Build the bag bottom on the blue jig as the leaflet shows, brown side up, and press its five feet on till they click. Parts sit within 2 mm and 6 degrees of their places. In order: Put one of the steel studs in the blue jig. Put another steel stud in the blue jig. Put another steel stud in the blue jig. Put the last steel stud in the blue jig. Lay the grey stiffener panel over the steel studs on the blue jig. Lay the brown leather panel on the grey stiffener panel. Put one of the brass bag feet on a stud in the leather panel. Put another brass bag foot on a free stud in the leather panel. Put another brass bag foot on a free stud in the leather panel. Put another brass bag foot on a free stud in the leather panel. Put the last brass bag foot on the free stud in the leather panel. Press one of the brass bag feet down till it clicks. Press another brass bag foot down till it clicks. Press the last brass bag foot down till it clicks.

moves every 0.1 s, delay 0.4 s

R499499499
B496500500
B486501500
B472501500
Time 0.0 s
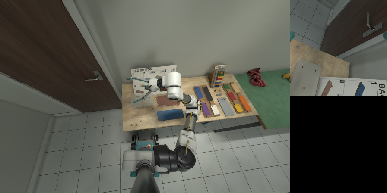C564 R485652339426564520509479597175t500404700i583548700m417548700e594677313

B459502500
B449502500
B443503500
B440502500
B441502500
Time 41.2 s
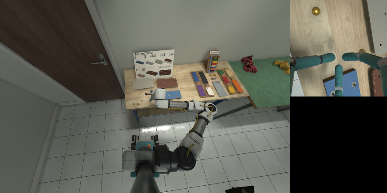C564 R516715355488591540557473578016t500486699i512507700m488507700e610669304

R431499483501492506500e453510519
R435499484500494506500e455509516
R447499486500495505500
R459499489500496503500
R475499493
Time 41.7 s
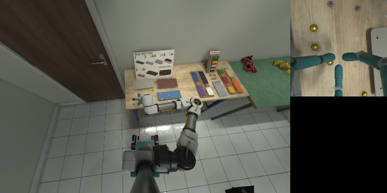C564 R486715348477587543547471583016t500486699i512507700m488507700e591673315

hold
R495499498501499501500
hold
hold
hold
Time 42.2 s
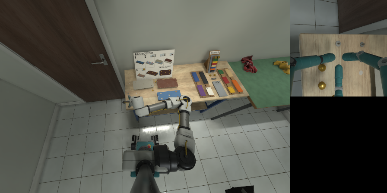C564 R466715344469586541543474586016t500486699i512507700m488507700e576676321

R496502503498500498500
R491506508495500496500
R486511514492500494500
R482515518489500492500
R481517519487500490500
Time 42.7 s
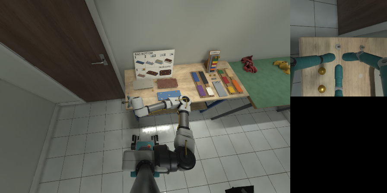C564 R465715344468585542543473587016t500486699i512507700m488507700e575676321

R481517518485500488500
R484516515484500487500
R486515512484500487500
R490514508484500488500
R493512506486500489500
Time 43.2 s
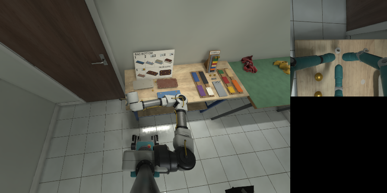C564 R461719348474591533541479589016t500486699i512507700m488507700e566674323

R496510503488500491500
R497508501491500493500
R498506500494500495500
R498504499496500497500
hold
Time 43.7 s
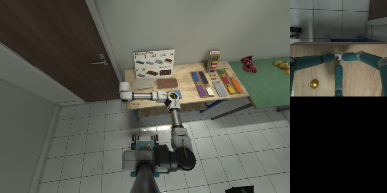C564 R457727352493599509538494592016t500486699i512507700m488507700e550671325

R499501499
hold
hold
hold
Rt500502500i497498500m502498500
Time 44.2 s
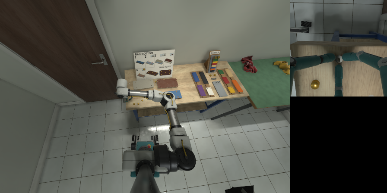C564 R457730352499600500538500592016t500486699i512507700m488507700e544670325

Rt500505500i495497500m504497500
Rm504497500
Rt500505500i495497500m505498500
Rt500505500i495497500m505498500
Ri495497500m505498500
Rt500502499i496498498m504498498
Rt500503498i494496497m506496497
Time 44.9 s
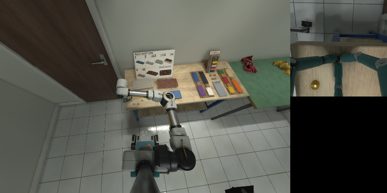C564 R457730352499600500538501592007t500490699i508505700m491505700e544670325

R500499499
R500495499m505497498
R500490499501501500500i494498498e501492502
R503482499503502501500
R509476498505502503500
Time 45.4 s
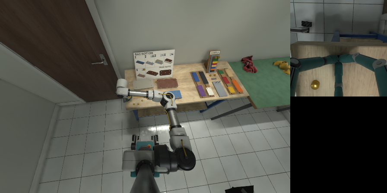C564 R457730352499600500538500592002t500492699i506503700m494504700e544670325

R525472497509503504500
R543473497512503505500
R558479496515504506500
R566487496516505507500
R570493496517506508500e587510479
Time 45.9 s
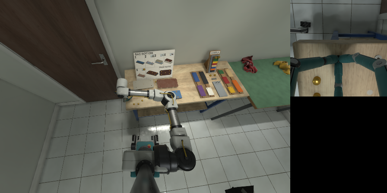C564 R458726352498600502540499592002t500493699i506503700m494503700e547667326

R571497496516507507500e585511473
R570498496513508506500e579509468
R569499496509509504500i495496497e572508465
R568499498505509502500e566503463
R568498499502510500500e559499463
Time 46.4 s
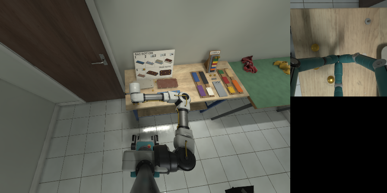C564 R479718353490597523546484587002t500493699i506503700m494503700e575668322

R568498500499510499500e554495462
R568498500497511498500e549493462
R569498500497511497500e546491461
R569498499498511497500i494498498e543491459
R568498499499510496500e542491457
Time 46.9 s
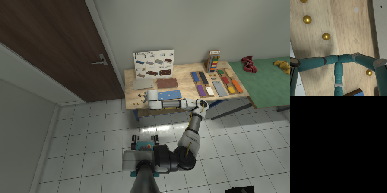C564 R508718353488592537557476578001t500492699i506503699m494503700e604671309

R568498499500510496500e539491455
R568498500501509496500e537490453
R568498499502509496500
R568498499503508495500
R568497499504507495500
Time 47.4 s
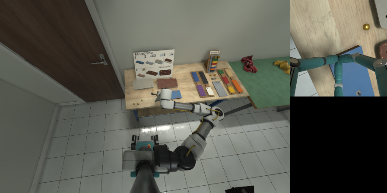C564 R536717353496593536568476570001t500492699i506503699m494503700e622667292

R565498499504506494500
R560498499505505495500
R549498499505504495500
R537498499504504496500
R522499498
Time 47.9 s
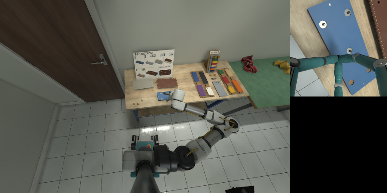C564 R562717353504592538574472561001t500493699i506503699m494503700e635664273

R510498499502502499500
hold
hold
R499499499
hold
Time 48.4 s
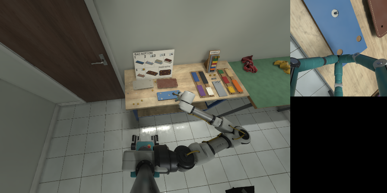C564 R585716353513589543576463554001t500493699i506503699m494503700e641661259

R500502503499499501500
R501508510497499504500i495497498m505496497
R503514516494499507500
R504518519491498511500
R504517516490498512500
R502514510491498511500
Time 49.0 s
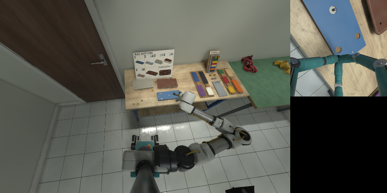C564 R586717353513589543576463553001t500493699i506503699m494503700e641661258

R501510505494498508500
R500505501496499504500
R500502499495500502500
R499500499492500500500e495498514
R499500500488500498500
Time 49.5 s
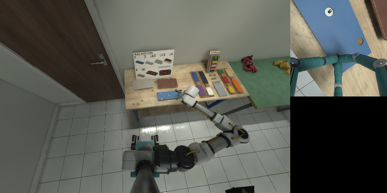C564 R587724359500594533579480559001t500492699i506503699m494503699e640662261

R498500503484500497500
R498500505481500497500
R497499506481500497500
R497499505485500497500
R498499503491500498500
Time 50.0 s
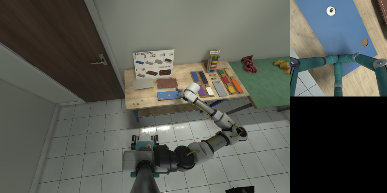C564 R587726359496597524579488561001t500492699i506503699m494503699e639662265

Rm504497499
hold
hold
hold
Rt500502499i498499499m502499499
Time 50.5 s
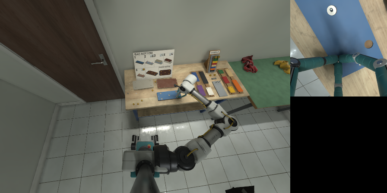C564 R587726359499600502578499562001t500492699i506503699m494503699e632662279

Rt500501500i501500500m501500500
Rt500499500m499500500
Rt500498500i501501500m498501500
Rt500497500i502501500m498501500
Rt500497500i502502500m497502500
Rt500496500i505503500m496503500
hold
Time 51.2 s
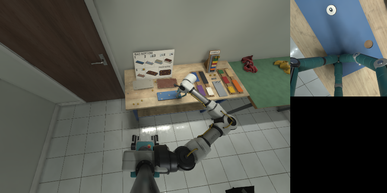C564 R587726360500600500578500562004t500491699i507504700m492504700e631662280

hold
Rt500499500
R499496499
R499492498
R496485498502499499500
R492478498505498499500
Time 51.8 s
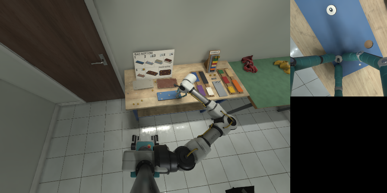C564 R587726360500600500578500562015t500486699i513507700m488507700e631662279

R478474498509497500500
R460474497513497501500
R444479497516496501500e499497502
R433486496519495501500
R429492496521494501500
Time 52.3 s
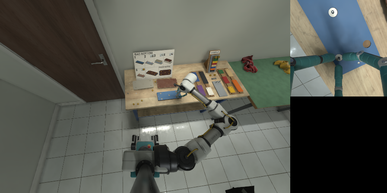C564 R585722360500600503578498563016t500486699i513507700m488507700e632661279

R426498495522494501500
R426499496521493501500
R425500496518492501500
R426499497513491502500e474516530
R427499498510490502500e468512534
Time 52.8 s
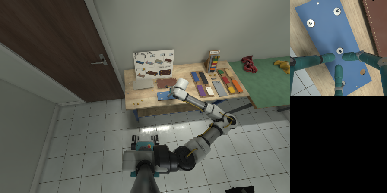C564 R565715361499597525574484565016t500486699i513507700m488507700e631661281

R427499499506490502500
R427499500504489502500
R427499501502489503500
R428499501501490504500e458508532
R428499500500490504500e456506530
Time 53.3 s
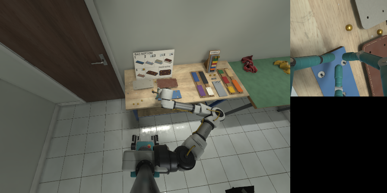C564 R532715362493588547566469568016t500486699i513507700m488507700e621668293

R428499500501491504500e454505528
R428499500501492504500e452506526
R428499500501492505500e452507523
R429498500501493505500e452507521
R432499500501494505500e453507517
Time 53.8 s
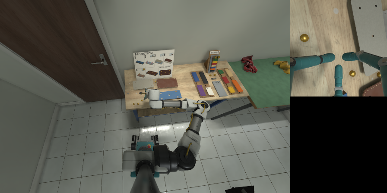C564 R502715363483587547557470577016t500486699i513507700m488507700e603672308

R441499500501495504500e459505513
R452499500501496504500e468504509
R467499499501497503500
hold
hold
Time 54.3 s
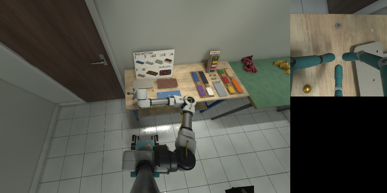C564 R476715363474585546551472581016t500486699i513507700m488507700e583674319

hold
hold
hold
R495502504498500498500
R491505509495500496500
R486510515492500494500
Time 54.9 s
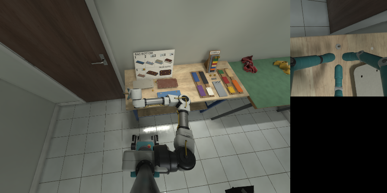C564 R463715364469584545549473583016t500486699i513507700m488507700e574675321

R483514520489500492500
R481516521486500490500
R482516520484500489500
R484515517483500488500
R487514514482500488500
R491513509483500488500
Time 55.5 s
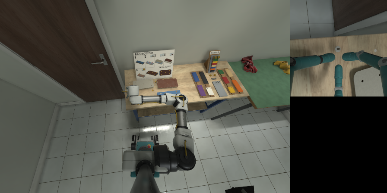C564 R461718367473588540548476584016t500486699i513507700m488507700e567673323

R493512506484500489500
R496510503487500491500
R497508501489500493500
R498506500493500495500
R499504499496500497500
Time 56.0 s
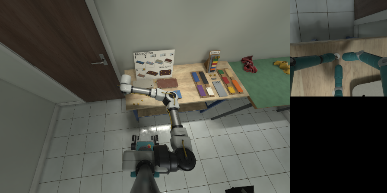C564 R456726373490598515545491589016t500486699i513507700m488507700e547668326

hold
hold
hold
hold
hold
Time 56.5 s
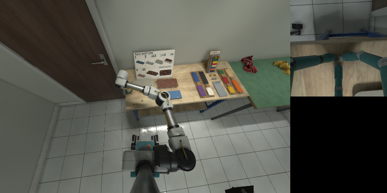C564 R456730373499600500544500590016t500486699i513507700m488507700e535665324

hold
hold
R500499500
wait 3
Rt500502500i497499500m503499500
Rt500504500i495498500m505497500
Ri495498500
Rt500504500i496497500m504497500
Rt500504500i496497500m505497500
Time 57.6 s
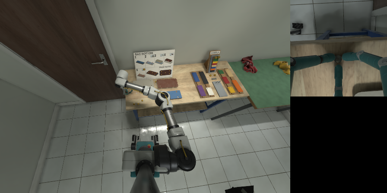C564 R456730374500600500544500590016t500486699i513507700m488507700e534665324

Rt500504500i496497500
Rt500501500i498499499m502499499
Rt500503498i494497497m506497497
hold
R499496498i495497498m505497498
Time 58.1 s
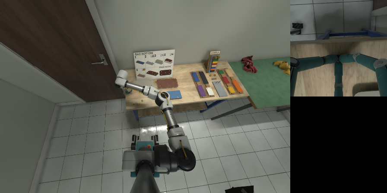C564 R456730374500600500544500590003t500491699i506504700m494504700e534665324

R500491498501500500500
R503482498503501501500e510491503
R509476497505502502500
R525472496508502503500
R542473495511503504500
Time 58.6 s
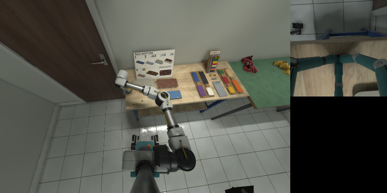C564 R456730374500600500544500590002t500491699i505503699m495503699e534665324

R558479494515504505500
R566487493517504506500e591509493
R570494492519505507500e595514484
R571497491519505508500e593516476
R570499490518505507500i496497498m504496498e587517470
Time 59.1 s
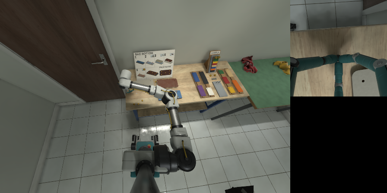C564 R465720373496599511547492588002t500491699i505503699m495503700e547663326

R569499491516506506500e581515465
R569499492513507504500e572512462
R568499493510508503500e566508460
R568499494506508501500e559503460
R568499495504508499500e552500461
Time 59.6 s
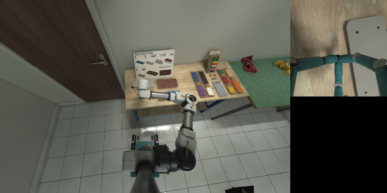C564 R493718372488592537555475580002t500491699i506503699m494503699e583668320

R568499496502509498500e547496461
R567499496501509497500e544494461
R567498496500509496500
R568498496500508496500
R568498496500508495500
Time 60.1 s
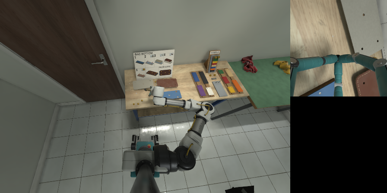C564 R518718371489587549563468571002t500491699i505503699m494503699e609671304

R568498496500508495500
R568498496500507495500e530489458
R567498496500506495500e528488457
R565498496501505494500e525489458
R559498496500505495500e522490461
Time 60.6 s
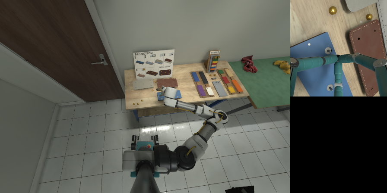C564 R549717370500586550570464562002t500491699i505503699m494503699e625668288

R549499497500504495500e516491470
R537498498500504497500
R522498499
hold
hold
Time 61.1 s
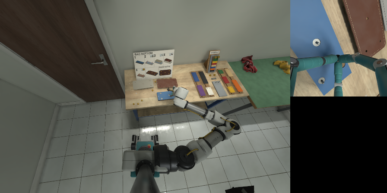C564 R574717369509586550572459556002t500491699i505503699m494503699e635664272

hold
hold
hold
hold
R498498499i497497499
hold
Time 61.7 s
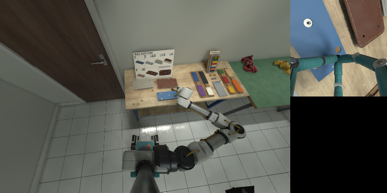C564 R584717368513586550573458554002t500491699i505503699m494503699e638662266

hold
R500504507497499502500
R502509516494498505500
R504514522489498510500
R504516522486498513500
R503514516486498513500
R502511510488498511500
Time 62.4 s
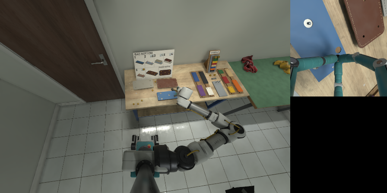C564 R584717369512586549573458554002t500491699i506502699m494503699e638662267

R500507504491498507500
R500504500494499503500
R499501498493500500500
R499499498490500498500
R498499501486500497500
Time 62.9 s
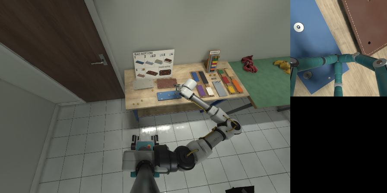C564 R585724375499594535576478561002t500491699i506502699m494503699e635663273

R498500504482500496500
R498500506481500496500
R497500506483500496500
R497499504488500497500
hold
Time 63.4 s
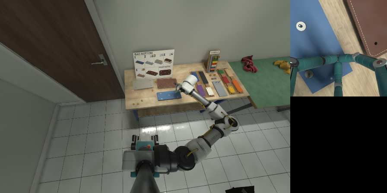C564 R585726375495597524576488564002t500491699i506502699m494503699e632663279

Rt500503500i495498498m505496498
hold
hold
hold
Rt500502499i498499499m502498499
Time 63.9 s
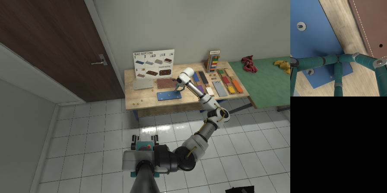C564 R585726375500600501576500565002t500492698i506502699m494503699e623662291

Rt500500499i500500501m501500500
Rt500499500i501500500m499500500
Rt500498500i501501500m499501500
Rt500497500i502501499m498501499
Rt500497500i503502500m497501500
Rt500496500i505503500m495503500
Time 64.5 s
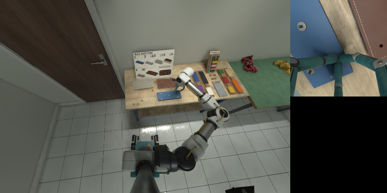C564 R585726376500600500576500565002t500491699i506503700m494503700e623662292

hold
hold
Rt500500501i501501500
R499498499
R499496499
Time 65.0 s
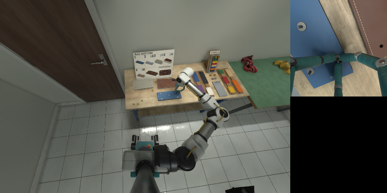C564 R585726375500600500576500565011t500487699i510505699m490505699e623662292

R499494499502500499500
R499492498505500499500
R498490496509500498500
R498487494513500497500
R498486492516500496500
R497484489518500496500e521497470
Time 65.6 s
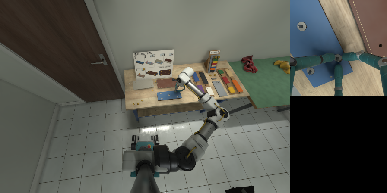C564 R585725376500600501576499565016t500486700i513507700m488507700e623661291

R496484487519500496500e521497468
R495484485519500496500
R495485486517500496500
R495487487513500497500
R496490490509500498500
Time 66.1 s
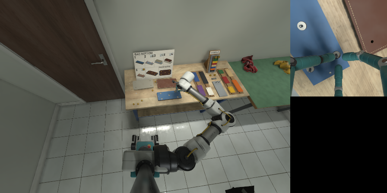C564 R585721375505598518575484564016t500486700i513507700m488507700e629661284

hold
hold
hold
hold
R500502503498500500500
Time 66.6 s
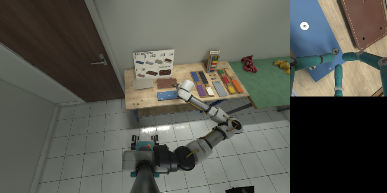C564 R584715371510591540574466558016t500486700i513507700m488507700e635660273

R501506508494500501500
R502511512490500502500
R502513514486500503500
R502514513484500504500
R501513511482500505500
R500512507482500505500
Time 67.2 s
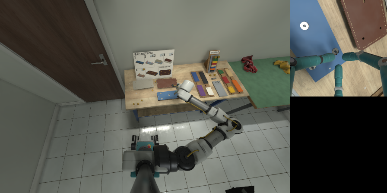C564 R584716372510592539574467559016t500486700i513507700m488507700e635661274

R500510505482500504500
R499507503485499503500
R499506502488499503500
R499504500492500502500
R499503499
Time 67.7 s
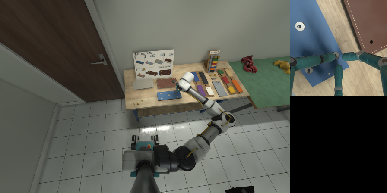C564 R585722376504598517576486564016t500486700i513507700m488507700e628661284

hold
hold
hold
R499499499
hold
